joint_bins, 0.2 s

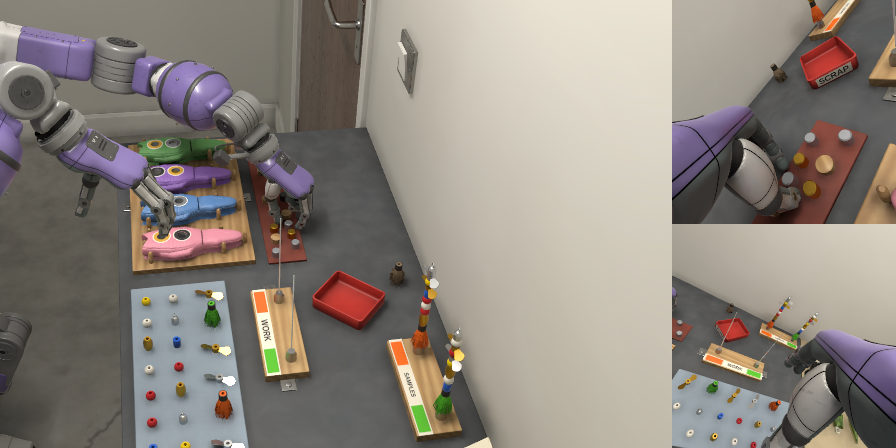R joints 129 59 -61 107 -103 98 -137, 521 -255 302, 0 0 -100, 100 0 0, 96, tips 15 -12 123, 21 106 124, 4 106 125, -13 107 122. L joints 103 20 -70 59 55 -59 24, 715 85 25, 0 0 -100, -97 26 0, 14, tips 15 -27 125, 15 -67 126, 6 -44 74, -10 -40 66. Torso joints 380. Base. Camera 828 -1165 1088, -2 76 -65, 100 7 6

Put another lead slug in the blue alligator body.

128 128 128 128 128 128 128 255 128 128 128 128 128 128 128 128 128 128 128 128 128 128 128 128 128 128 128 11 128 126 128 129 132 128 128 128 128 128 128 128 128 128 128 128
